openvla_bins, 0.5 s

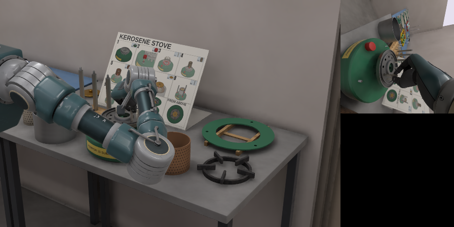R -128 -16 1730, 26 52 81, -84 -29 46, 0, tips 15 36 125, 16 55 126, 6 44 66, -9 41 59, -21 40 54. Base. Camera 840, 1 -91 -40

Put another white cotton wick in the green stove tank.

128 136 131 128 128 128 0 128 128 128 128 128 128 128 128 128 128 128 128 128 128 128 128 128 128
